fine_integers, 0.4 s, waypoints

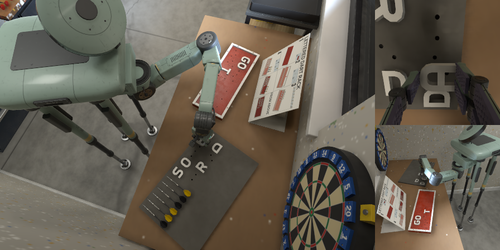R 484 -263 67, 0 0 -100, -71 71 0, 49. Base. Camera 406 -584 1096, 2 37 -93, 99 -11 -3
48437,-26327,6651,-11993,29017,-65,4899,0,0,0

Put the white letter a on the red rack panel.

52657,-18288,10502,-12265,28946,8,3511,2,4,1
